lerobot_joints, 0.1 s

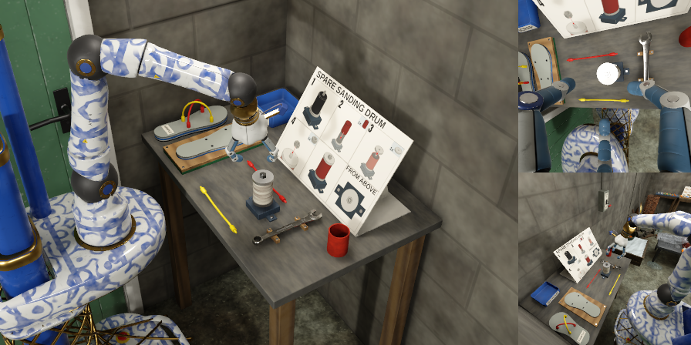R joints -15 2 -48 109 24 65 86, 438 -136 238, 29 22 -93, -56 -75 -35, 78, tips 0 -54 147, 38 22 145, -38 22 145. Torso joints 492. Base. Camera -240 -1244 1248, 41 65 -64, 85 -53 0
{"j1.pos": -15.3, "j2.pos": 2.0, "j3.pos": -48.5, "j4.pos": 108.6, "j5.pos": 24.0, "j6.pos": 64.8, "j7.pos": 85.7, "grip.pos": 55, "thumb_x.pos": 0.0, "thumb_y.pos": -53.6, "thumb_z.pos": 146.7, "index_x.pos": 38.1, "index_y.pos": 21.7, "index_z.pos": 145.3, "middle_x.pos": -38.0, "middle_y.pos": 21.9, "middle_z.pos": 145.3, "t1.pos": 491.8, "forward.pos": 0.0, "left.pos": 0.0, "turn_left.pos": 0.0}

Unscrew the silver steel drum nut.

{"j1.pos": -20.6, "j2.pos": 12.3, "j3.pos": -46.0, "j4.pos": 101.2, "j5.pos": 15.0, "j6.pos": 67.4, "j7.pos": 115.6, "grip.pos": 41, "thumb_x.pos": 0.0, "thumb_y.pos": -45.6, "thumb_z.pos": 146.7, "index_x.pos": 27.1, "index_y.pos": 15.7, "index_z.pos": 132.3, "middle_x.pos": -27.0, "middle_y.pos": 15.9, "middle_z.pos": 132.3, "t1.pos": 491.8, "forward.pos": -0.1, "left.pos": 0.1, "turn_left.pos": 0.0}
